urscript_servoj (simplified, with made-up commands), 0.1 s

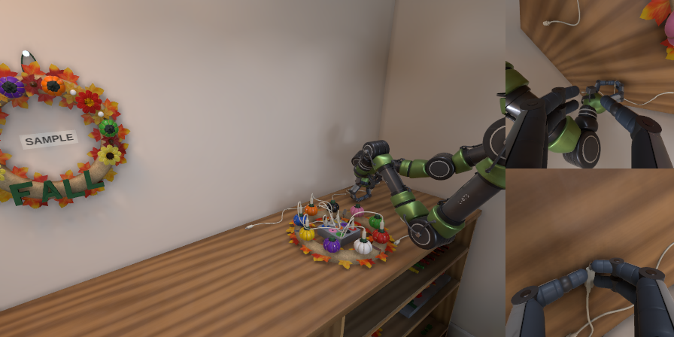R joints -13 50 41 -20 -104 -58, 720 -85 2, 11 26 -96, 36 89 28, 5, tips 0 -11 129, 12 11 130, -12 11 131. L joints -12 21 114 3 -101 -99, 595 10 176, 17 -73 -67, 62 61 -50, 30, tips 0 24 145, 12 -23 147, -12 -23 147. Torso joints 562. Base. Camera -89 1071 630, 81 -50 -31, -53 -85 -3
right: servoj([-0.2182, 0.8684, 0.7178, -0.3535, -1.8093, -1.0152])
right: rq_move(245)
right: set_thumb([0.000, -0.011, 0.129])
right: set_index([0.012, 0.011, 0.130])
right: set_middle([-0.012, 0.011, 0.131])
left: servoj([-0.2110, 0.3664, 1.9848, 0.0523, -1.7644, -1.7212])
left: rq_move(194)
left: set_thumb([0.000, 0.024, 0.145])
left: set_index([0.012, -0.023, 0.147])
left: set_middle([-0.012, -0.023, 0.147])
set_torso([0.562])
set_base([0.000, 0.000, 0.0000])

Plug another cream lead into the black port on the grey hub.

right: servoj([-0.2182, 0.8696, 0.7129, -0.3532, -1.8067, -1.0140])
right: rq_move(251)
right: set_thumb([0.000, -0.010, 0.128])
right: set_index([0.012, 0.010, 0.130])
right: set_middle([-0.012, 0.010, 0.130])
left: servoj([-0.2109, 0.3671, 1.9835, 0.0525, -1.7648, -1.7213])
left: set_thumb([0.000, 0.025, 0.145])
left: set_middle([-0.012, -0.022, 0.147])
set_base([0.000, 0.000, -0.0002])
